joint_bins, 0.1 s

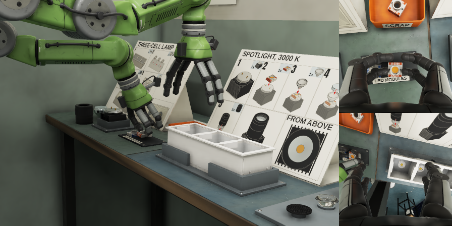R joints -4 -20 85 43 132 134 -145, 503 -159 161, 4 3 -100, 17 -98 -3, 126, tips 18 -74 147, 18 74 147, -18 74 147, -18 -74 147. L joints -25 -30 69 51 16 -78 128, 505 31 28, 40 -7 -91, -18 -98 0, 13, tips 19 18 128, 18 -12 127, -18 -22 131, -18 21 131. Torso joints 763. Camera -249 -1058 346, 59 78 -20, 80 -60 1

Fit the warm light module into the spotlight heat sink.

128 128 128 128 128 128 128 255 128 128 128 128 128 128 128 128 128 128 128 128 132 122 134 132 131 121 129 48 128 128 128 128 128 128 128 128 128 128 128 128 128
